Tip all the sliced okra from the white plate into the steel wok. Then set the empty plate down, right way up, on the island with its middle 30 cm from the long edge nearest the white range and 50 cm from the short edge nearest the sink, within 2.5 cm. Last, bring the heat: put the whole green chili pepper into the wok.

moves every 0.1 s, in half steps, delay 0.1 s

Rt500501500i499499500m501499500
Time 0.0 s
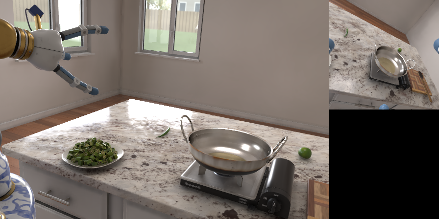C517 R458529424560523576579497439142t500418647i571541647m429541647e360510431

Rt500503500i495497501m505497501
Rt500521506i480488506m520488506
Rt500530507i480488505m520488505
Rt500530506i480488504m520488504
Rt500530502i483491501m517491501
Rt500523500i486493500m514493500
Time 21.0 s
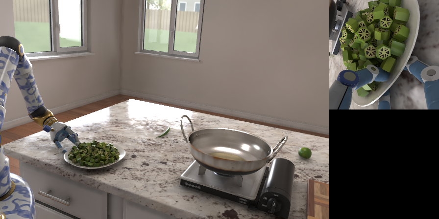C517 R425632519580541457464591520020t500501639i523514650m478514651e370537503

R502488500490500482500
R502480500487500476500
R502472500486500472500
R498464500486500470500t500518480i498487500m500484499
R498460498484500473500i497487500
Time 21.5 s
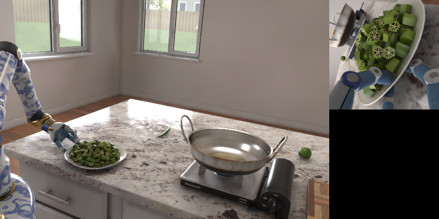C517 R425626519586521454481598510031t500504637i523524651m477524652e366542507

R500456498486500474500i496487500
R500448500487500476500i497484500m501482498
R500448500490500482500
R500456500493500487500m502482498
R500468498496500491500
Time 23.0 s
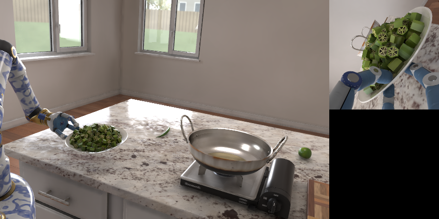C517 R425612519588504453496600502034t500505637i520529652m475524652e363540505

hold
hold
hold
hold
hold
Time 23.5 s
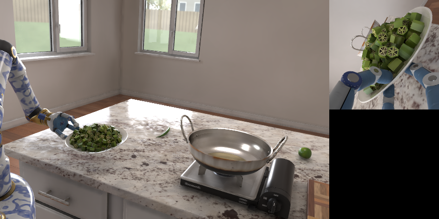C517 R425612519588504453496600502034t500505637i520529652m475524652e363540505

hold
hold
hold
hold
hold
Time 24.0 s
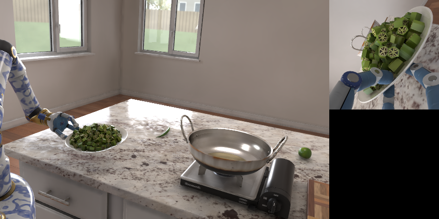C517 R425612519588504453496600502035t500506637i520530652m475524652e363540505

hold
hold
hold
hold
hold
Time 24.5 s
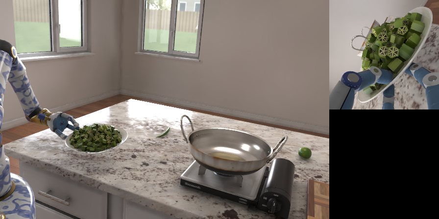C517 R425612519588504453496600502034t500505637i520529652m475524652e363540505

hold
hold
hold
hold
hold
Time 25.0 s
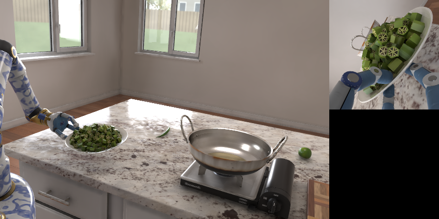C517 R425612519588504453496600502034t500505637i520529652m475524652e363540505

hold
hold
hold
hold
hold
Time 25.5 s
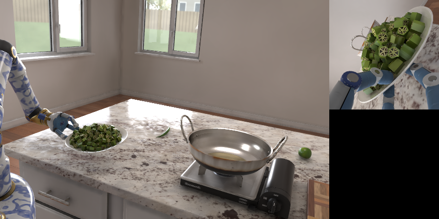C517 R425612519588504453496600502035t500506637i520530652m475524652e363540505

hold
hold
hold
hold
hold
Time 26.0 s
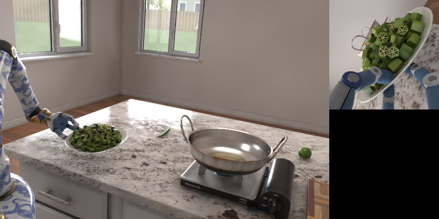C517 R425612519588504453496600502034t500505637i520529652m475524652e363540505

hold
hold
hold
hold
hold
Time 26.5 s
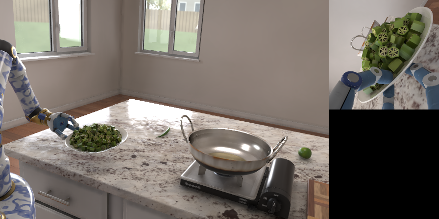C517 R425612519588504453496600502034t500505637i520530652m475524652e363540505

hold
hold
hold
hold
hold
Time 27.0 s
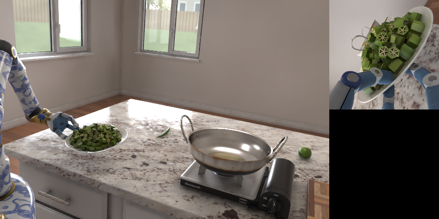C517 R425612519588504453496600502034t500505637i520530652m475524652e363540505

hold
hold
hold
hold
hold
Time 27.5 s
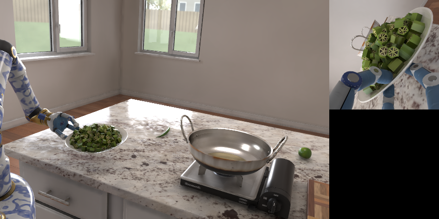C517 R425612519588504453496600502034t500505637i520530652m475524652e363540505

hold
hold
hold
hold
hold
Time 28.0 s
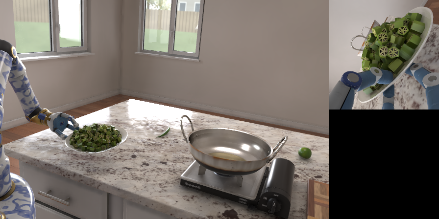C517 R425612519588504453496600502035t500505637i520530652m475524652e363540505

hold
hold
hold
hold
hold
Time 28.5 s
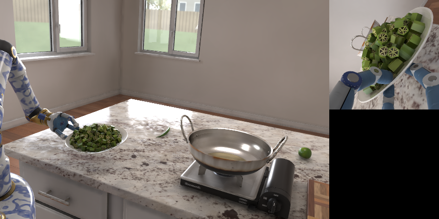C517 R425612519588504453496600502034t500505637i520530652m475524652e363540505

hold
hold
hold
hold
hold
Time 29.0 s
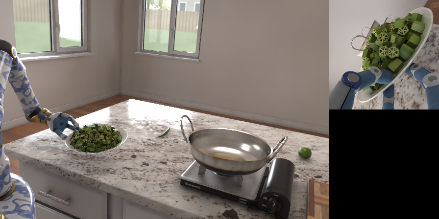C517 R425612519588504453496600502034t500505637i520530652m475524652e363540505

hold
hold
hold
hold
hold
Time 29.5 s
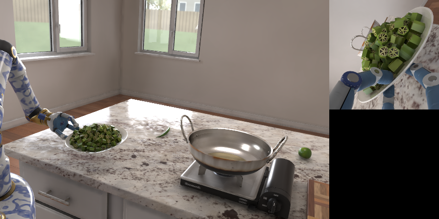C517 R425612519588504453496600502035t500506637i520530652m475524652e363540505

hold
hold
hold
hold
hold
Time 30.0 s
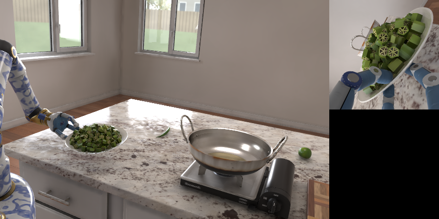C517 R425612519588504453496600502034t500505637i520530652m475524652e363540505

hold
hold
hold
hold
hold
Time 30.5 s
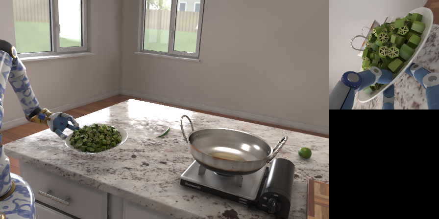C517 R425612519588504453496600502034t500505637i520530652m475524652e363540505

hold
hold
hold
hold
hold
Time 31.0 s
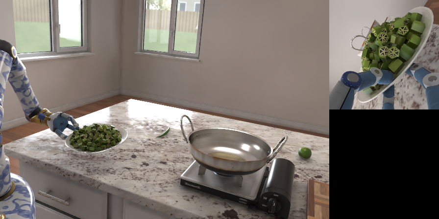C517 R425612519588504453496600502035t500506637i520530652m475524652e363540505

hold
hold
hold
hold
hold
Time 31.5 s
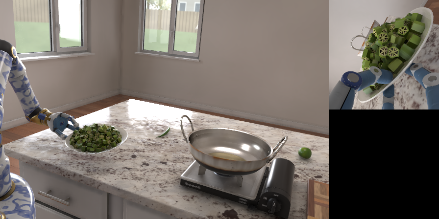C517 R425612519588504453496600502034t500505637i520530652m475524652e363540505

hold
hold
hold
hold
hold
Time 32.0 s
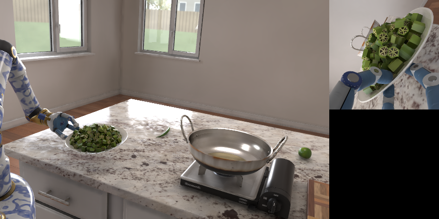C517 R425612519588504453496600502034t500505637i520530652m475524652e363540505

hold
hold
hold
hold
hold
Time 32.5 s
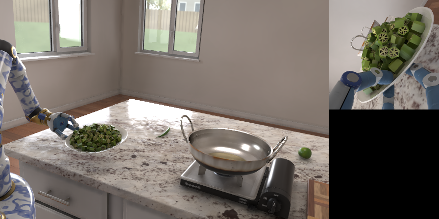C517 R425612519588504453496600502035t500506637i520530652m475524652e363540505

hold
hold
hold
hold
hold
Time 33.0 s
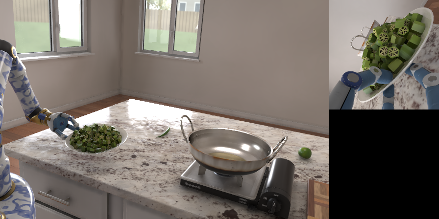C517 R425612519588504453496600502034t500505637i520530652m475524652e363540505

hold
hold
hold
hold
hold
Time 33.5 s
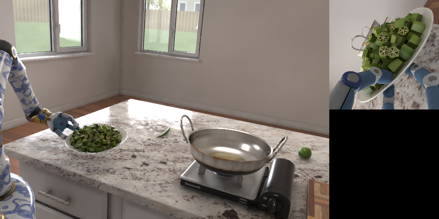C517 R425612519588504453496600502035t500505637i520530652m475524652e363540505

hold
hold
hold
hold
hold
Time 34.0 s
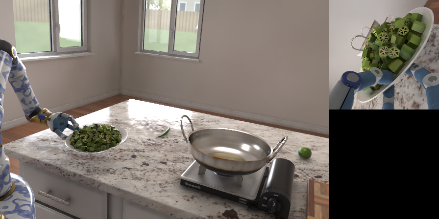C517 R425612519588504453496600502034t500505637i520530652m475524652e363540505

hold
hold
hold
hold
hold
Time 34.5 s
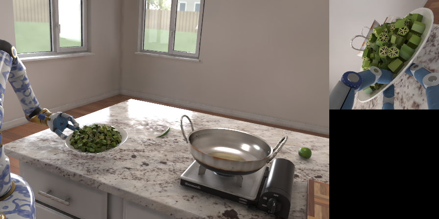C517 R425612519588504453496600502034t500505637i520530652m475524652e363540505

hold
hold
hold
R500496500
R504492501
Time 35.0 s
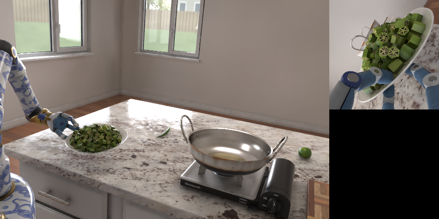C517 R425612519588504453496600502035t500505637i520530652m475524652e363540505

R511484502
R519474504497498496500
R526464505
R536454507497498496500
R545444509497498496500
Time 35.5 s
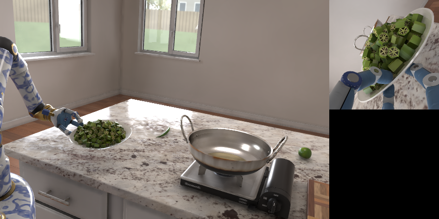C517 R431605521589505454495600502034t500504637i520530652m475524652e366536502

R551434512497496496500
R558424514497496496500
R563420516497496496500
R567420517497496496500
R569424518497494496500
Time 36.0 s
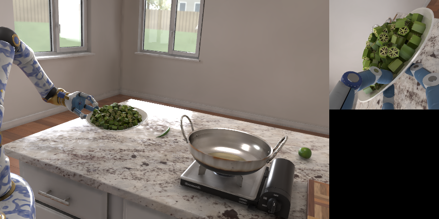C517 R446587524590507456493600501034t500505637i520530652m475524652e372527494

R573430517497494496500
R577442519497494496500
R584450519497494496500
R589462524498494498500
R591470524498494498500
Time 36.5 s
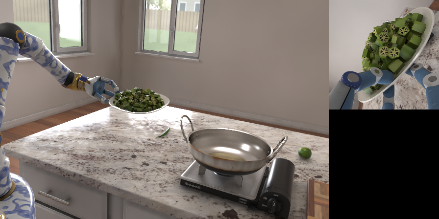C517 R465574529591508459492600501035t500506637i520530652m475524652e378525491

R595480525498492498500
R599488526498492498500
R602492528498492498500
R602494528498492498500e552532524
R599492526498492498500
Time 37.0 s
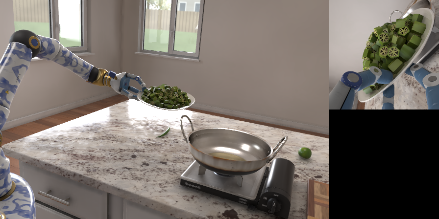C517 R491571535592511463488599500034t500505637i520530652m475524652e388530496

R599492522500492498500
R589490516502492500500
R582488509507492503500
R571486497509494506500
R563484489514494507500
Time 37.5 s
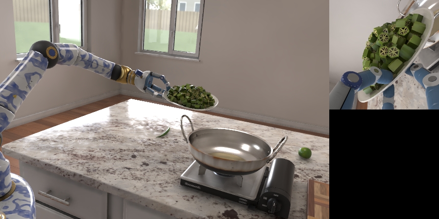C517 R514569539593517468483599502034t500505637i520530652m475524652e402538500

R553482479519494510500
R542480469521496512500
R533478460524496515500
R527480455526496517500
R523480454526496517500
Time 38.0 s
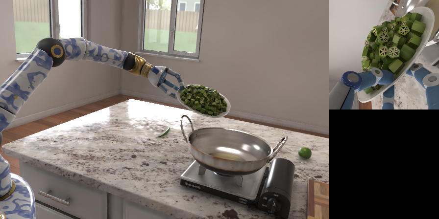C517 R527566531590538477467592522035t500506637i520530652m475524652e412533489

R521482455524498517500
R520484459524496519500
R520488461524494519500
R521490463523494520500
R519490465523494520500
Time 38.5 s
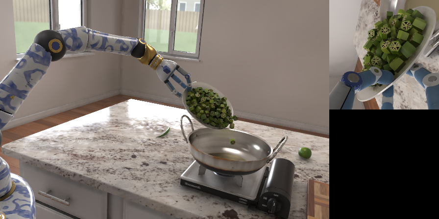C517 R532564520580559490449576539034t500505637i520530652m475522652e417527477

R518492470522494518500
R516492470522496516500
R517490474524498515500
R517488474524498515500
R515486476523498514500
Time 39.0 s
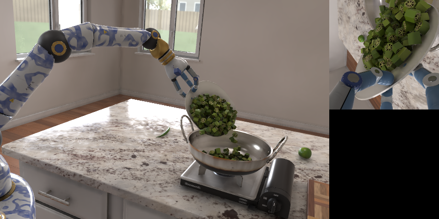C517 R537564513569573506436556552033t500507635i520530652m475519652e424528467

R514486477523500512500i499482500m504489499
R512484479525502511500i497485500m505491499
R512484479525502511500t500516482i496487501m505493500
R510484478525502511500t500516481i495489501m506493500
R508486478526504509500t500516479i494489500
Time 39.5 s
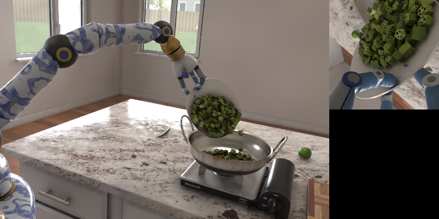C517 R540561509560577520431537562035t500509633i520531653m477520653e430529462

R505486476526504509500t500516479
R505486476527504511500
R505488476527504511500
R507490476529504510500
R507490474529504510500
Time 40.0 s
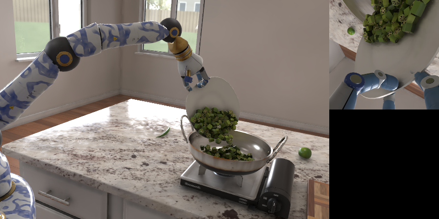C517 R542559503553576538431512572039t500512629i518533653m477524654e434531452

R511490473531504510500
R513492473533506510500
R515494472533506510500
R516494470533506510500
R520494467535508509500i496490500m505487499
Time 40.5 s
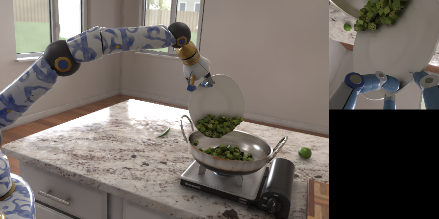C517 R544557497548569554435487575039t500513628i517531653m478525654e436532445

R521494463537508509500i495491501m506489500
R520496459536508507500i494492500m506490500
R522498457536508507500i493492500m507491500
R522498457536508507500t500511485
R520498457534506505500i494492500m507490500
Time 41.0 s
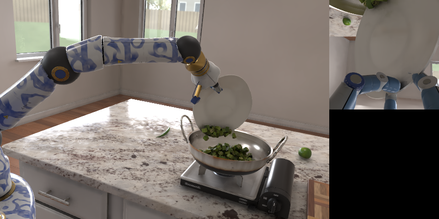C517 R551556487548551571444456570040t500514627i515532654m479528655e440536432

R518500459531506504500
R514500468525506501500
R511502475519504502500
R507498482515502501500
R506498489510500500500
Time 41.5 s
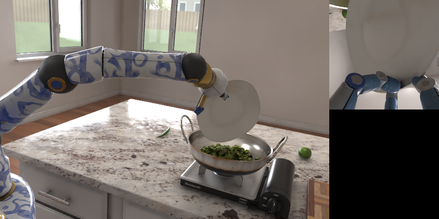C517 R554556479550538578448441562041t500514626i514534653m480528656e441539424

R503498493
R500498498502500500500
R498498500
hold
hold
